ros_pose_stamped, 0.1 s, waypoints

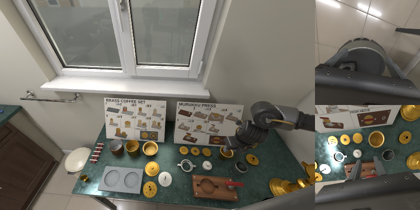R 357 -446 1011, 14 -7 -99, -18 -98 4, 36. L 15 312 523, 11 -2 -99, 97 -21 11, 110. Base. Camera 131 -19 1624, 71 -16 -69, -22 -98 0
right_pose: {position: {x: 0.3575, y: -0.4462, z: 1.0107}, orientation: {x: 0.993, y: -0.089, z: 0.074, w: 0.026}}
right_gripper: {position: 0.0359}
left_pose: {position: {x: 0.0146, y: 0.3123, z: 0.5232}, orientation: {x: 0.778, y: 0.626, z: 0.035, w: 0.044}}
left_gripper: {position: 0.1100}
base: {forward: 0.0000, left: 0.0000, turn_left: 0.000}

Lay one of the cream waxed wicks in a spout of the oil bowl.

right_pose: {position: {x: 0.3913, y: -0.3994, z: 0.9930}, orientation: {x: 0.999, y: 0.031, z: 0.011, w: 0.009}}
left_pose: {position: {x: 0.0145, y: 0.3125, z: 0.5231}, orientation: {x: 0.780, y: 0.623, z: 0.036, w: 0.050}}
base: {forward: 0.0005, left: 0.0000, turn_left: 0.001}
